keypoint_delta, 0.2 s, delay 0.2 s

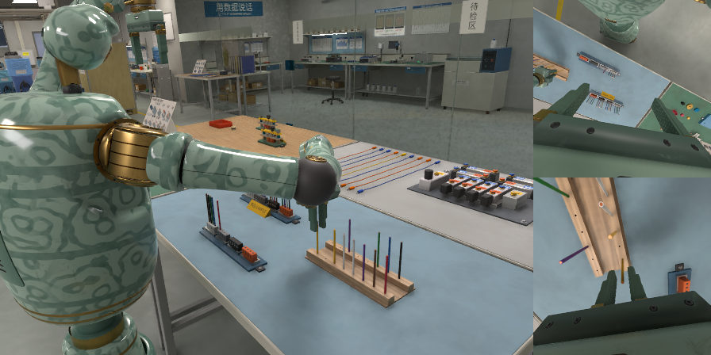R 114 490 957, 1 100 0, -81 1 -58, 21. L -318 36 1103, 0 100 0, -75 0 66, 110. Base. Camera 1405, -2 34 94, 100 6 0

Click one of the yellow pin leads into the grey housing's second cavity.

R500495500483500487517500512 L500500500 B500500500
